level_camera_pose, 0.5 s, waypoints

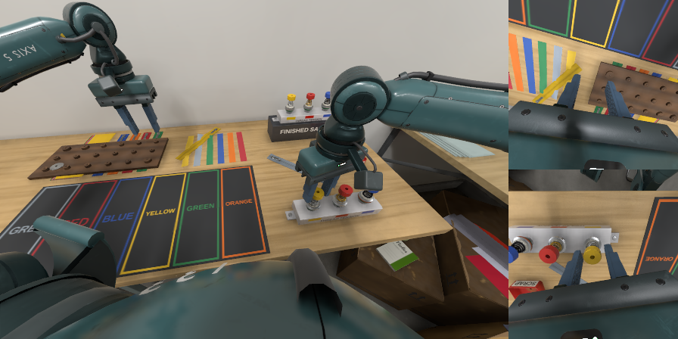R 137 299 227, 1 100 -1, -93 1 -37, 37. L -290 241 398, 1 100 1, -98 1 -18, 43. Base. Head 15 45. Camera 384, 0 71 71, 100 0 0
R534575307501600499407501463037 L427560349501600501402501482043 B500500500 E500500

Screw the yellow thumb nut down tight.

R534575307501600500485500401037
